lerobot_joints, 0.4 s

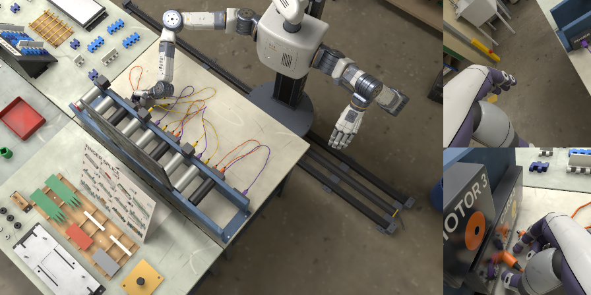R joints 100 60 -121 89 -136 77 -21, 633 -524 14, 59 -14 -80, -22 -97 0, 16, tips 16 25 124, 15 69 125, 6 43 74, -10 40 66, -21 39 60. L joints 129 66 -72 91 91 -110 26, 450 399 417, 0 0 -100, -100 0 0, 96, tips 15 12 123, 21 -106 124, 4 -106 125, -13 -107 122, -28 -104 102. Torso joints 574. Base. Camera 1215 407 1880, -31 -22 -93, -52 85 -3
{"right_j1.pos": 100.2, "right_j2.pos": 59.6, "right_j3.pos": -120.9, "right_j4.pos": 88.9, "right_j5.pos": -136.3, "right_j6.pos": 77.1, "right_j7.pos": -20.7, "right_grip.pos": 17, "right_thumb_x.pos": 15.9, "right_thumb_y.pos": 25.1, "right_thumb_z.pos": 124.2, "right_index_x.pos": 15.4, "right_index_y.pos": 68.9, "right_index_z.pos": 125.4, "right_middle_x.pos": 5.8, "right_middle_y.pos": 43.3, "right_middle_z.pos": 74.1, "right_ring_x.pos": -9.6, "right_ring_y.pos": 39.8, "right_ring_z.pos": 66.3, "right_little_x.pos": -21.3, "right_little_y.pos": 38.8, "right_little_z.pos": 60.0, "left_j1.pos": 128.6, "left_j2.pos": 65.8, "left_j3.pos": -71.6, "left_j4.pos": 91.4, "left_j5.pos": 91.2, "left_j6.pos": -109.9, "left_j7.pos": 26.0, "left_grip.pos": 100, "left_thumb_x.pos": 15.1, "left_thumb_y.pos": 12.0, "left_thumb_z.pos": 123.1, "left_index_x.pos": 21.1, "left_index_y.pos": -105.7, "left_index_z.pos": 124.2, "left_middle_x.pos": 4.0, "left_middle_y.pos": -106.2, "left_middle_z.pos": 125.3, "left_ring_x.pos": -12.5, "left_ring_y.pos": -106.9, "left_ring_z.pos": 121.5, "left_little_x.pos": -28.1, "left_little_y.pos": -104.4, "left_little_z.pos": 102.2, "t1.pos": 573.9, "forward.pos": 0.0, "left.pos": 0.0, "turn_left.pos": 0.0}

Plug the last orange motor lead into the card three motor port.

{"right_j1.pos": 100.0, "right_j2.pos": 59.3, "right_j3.pos": -120.8, "right_j4.pos": 88.4, "right_j5.pos": -136.3, "right_j6.pos": 76.9, "right_j7.pos": -20.6, "right_grip.pos": 7, "right_thumb_x.pos": 14.8, "right_thumb_y.pos": 31.4, "right_thumb_z.pos": 124.3, "right_index_x.pos": 15.5, "right_index_y.pos": 60.5, "right_index_z.pos": 125.5, "right_middle_x.pos": 5.7, "right_middle_y.pos": 43.4, "right_middle_z.pos": 74.3, "right_ring_x.pos": -9.6, "right_ring_y.pos": 39.9, "right_ring_z.pos": 65.5, "right_little_x.pos": -21.4, "right_little_y.pos": 38.6, "right_little_z.pos": 60.2, "left_j1.pos": 128.6, "left_j2.pos": 65.7, "left_j3.pos": -71.6, "left_j4.pos": 91.3, "left_j5.pos": 91.2, "left_j6.pos": -109.9, "left_j7.pos": 26.0, "left_grip.pos": 100, "left_thumb_x.pos": 15.1, "left_thumb_y.pos": 12.0, "left_thumb_z.pos": 123.1, "left_index_x.pos": 21.1, "left_index_y.pos": -105.7, "left_index_z.pos": 124.2, "left_middle_x.pos": 4.0, "left_middle_y.pos": -106.2, "left_middle_z.pos": 125.3, "left_ring_x.pos": -12.5, "left_ring_y.pos": -106.9, "left_ring_z.pos": 121.5, "left_little_x.pos": -28.1, "left_little_y.pos": -104.4, "left_little_z.pos": 102.2, "t1.pos": 573.8, "forward.pos": 0.0, "left.pos": 0.0, "turn_left.pos": 0.0}
